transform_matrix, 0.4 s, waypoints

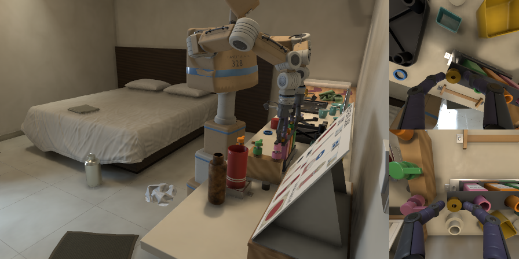R 444 -225 153, -1 0 -100, -16 99 0, 35, tips 0 -26 146, 0 25 147. L 393 25 152, 0 0 -100, 62 -79 0, 35, tips 0 27 146, 0 -25 146. Base. Camera 858 -1225 544, -63 70 -33, 74 67 1
right matrix: -0.988 -0.157 -0.005 0.444 -0.157 0.988 0.002 -0.225 0.005 0.003 -1.000 0.153; gripper: 0.035; thumb: 0.000 -0.026 0.146; index: 0.000 0.025 0.147
left matrix: 0.788 0.616 -0.003 0.393 0.616 -0.788 0.000 0.025 -0.003 -0.002 -1.000 0.152; gripper: 0.035; thumb: 0.000 0.027 0.146; index: 0.000 -0.025 0.146
base: 0.000 0.000 0.000

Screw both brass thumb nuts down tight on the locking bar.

right matrix: -0.432 -0.902 -0.008 0.443 -0.902 0.432 0.002 -0.225 0.002 0.009 -1.000 0.153; gripper: 0.036; index: 0.000 0.026 0.147
left matrix: -0.057 0.998 -0.008 0.394 0.998 0.057 0.003 0.026 0.003 -0.008 -1.000 0.152
